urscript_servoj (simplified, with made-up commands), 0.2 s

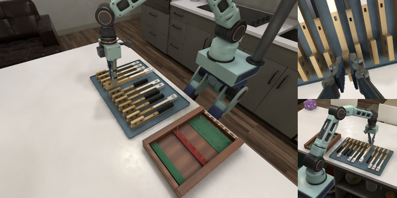R joints 3 41 -18 78 16 59 -27, 614 -140 94, 7 1 -100, -5 100 0, 11. Torso joints 357. Base. Camera 770 459 562, -35 -60 -72, -86 51 -1
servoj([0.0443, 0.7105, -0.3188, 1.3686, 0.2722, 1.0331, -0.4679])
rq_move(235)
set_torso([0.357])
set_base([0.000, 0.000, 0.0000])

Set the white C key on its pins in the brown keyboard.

servoj([-0.0196, 0.6523, -0.3269, 1.3614, 0.2458, 1.0971, -0.3957])
rq_move(255)
